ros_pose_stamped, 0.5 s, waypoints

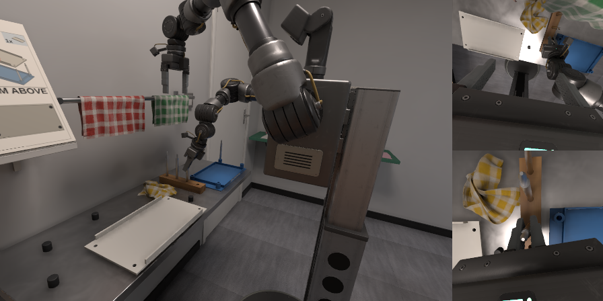R 552 -78 103, 41 7 -91, 17 -99 0, 11. L 526 45 460, 0 0 -100, 0 -100 0, 110. Base. Camera 10 768 487, 36 -89 -28, -92 -39 7
right_pose: {position: {x: 0.5520, y: -0.0776, z: 0.1028}, orientation: {x: -0.973, y: -0.082, z: -0.213, w: 0.019}}
right_gripper: {position: 0.0110}
left_pose: {position: {x: 0.5264, y: 0.0446, z: 0.4604}, orientation: {x: -1.000, y: 0.000, z: 0.000, w: 0.000}}
left_gripper: {position: 0.1100}
base: {forward: 0.0000, left: 0.0000, turn_left: 0.000}

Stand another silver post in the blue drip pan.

right_pose: {position: {x: 0.5507, y: -0.0808, z: 0.1398}, orientation: {x: -0.973, y: -0.082, z: -0.213, w: 0.019}}
right_gripper: {position: 0.0002}
left_pose: {position: {x: 0.5263, y: 0.0442, z: 0.4604}, orientation: {x: -1.000, y: 0.000, z: 0.000, w: 0.000}}
base: {forward: 0.0000, left: 0.0000, turn_left: 0.001}
